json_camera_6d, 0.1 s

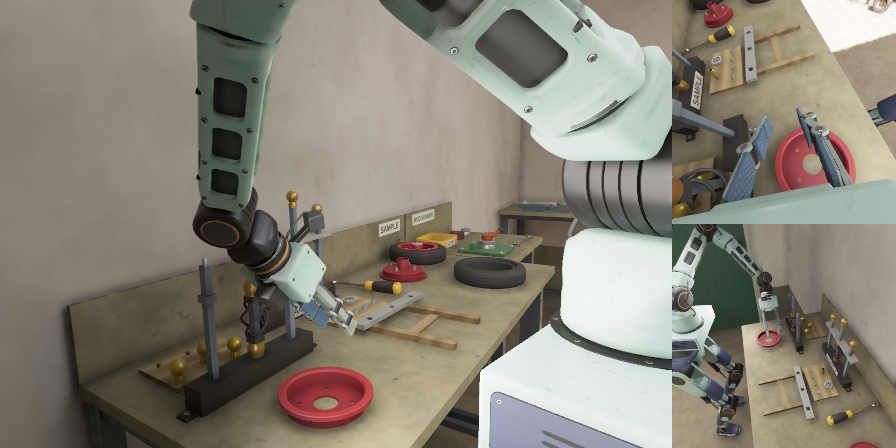R -6 155 702, 45 61 66, 80 7 -60, 44. Base. Camera 369, -3 -99 -15
{"arm": {"position": [-0.006, 0.155, 0.702], "rotation": [0.409, -0.792, 0.453, 0.796, 0.067, -0.601], "gripper": 0.044}, "base": [0.000, 0.000, 0.000]}

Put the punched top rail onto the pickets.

{"arm": {"position": [0.019, 0.154, 0.750], "rotation": [0.442, -0.744, 0.501, 0.797, 0.070, -0.600], "gripper": 0.044}, "base": [0.000, 0.000, 0.000]}
